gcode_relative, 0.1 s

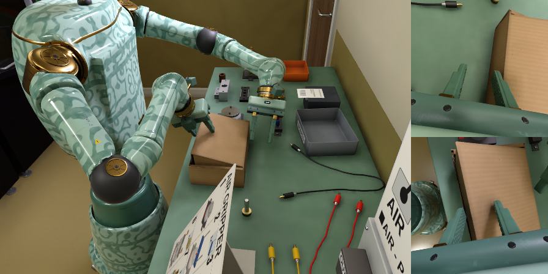R 375 -79 106, 28 40 -87, 96 -4 29, 48. L 551 -66 73, -14 -64 -76, -99 6 14, 43. Base. Camera 528 -851 642, -15 80 -58, 99 13 -7

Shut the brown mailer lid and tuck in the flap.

T1 G91 G1 X-3.5 Y0.3 Z-3.3 A0.0 B4.2 C0.2 S62.4
T2 G91 G1 X6.7 Y19.6 Z9.5 A0.2 B-2.2 C0.1 S42.7
